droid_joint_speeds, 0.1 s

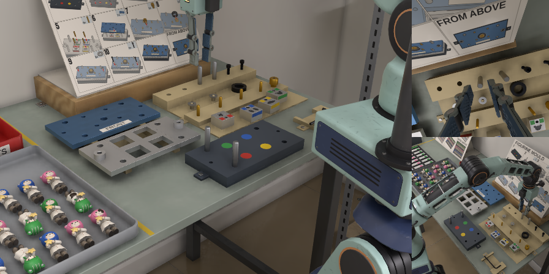R joints -3 58 10 60 -10 62 -3, 674 86 910, 0 0 -100, 26 -97 0, 32. Torso joints 386. Base. Camera -579 741 1436, 77 -42 -48, -47 -88 2

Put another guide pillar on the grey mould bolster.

[-0.01, 0.13, -0.02, 0.05, -0.01, -0.18, 0.01, 0.77, 0.000, 0.000, 0.000, 0.00]
